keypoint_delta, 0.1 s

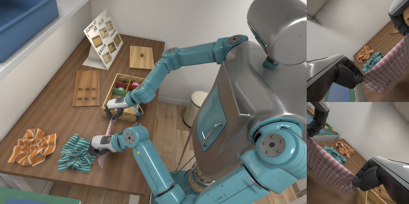R -93 714 595, -15 99 2, -98 -15 11, 0, tips 15 42 123, 16 56 125, 4 52 124. L -114 708 402, -15 99 2, 98 16 -10, 0, tips 15 -45 122, 20 -56 125, 4 -54 123. Base. Camera 853, 10 70 71, 99 -14 0

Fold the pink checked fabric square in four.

R494492502498500500498500500t504522490i504481492m501495498 L495493500501501499493499500t503482491i499515494m500503498
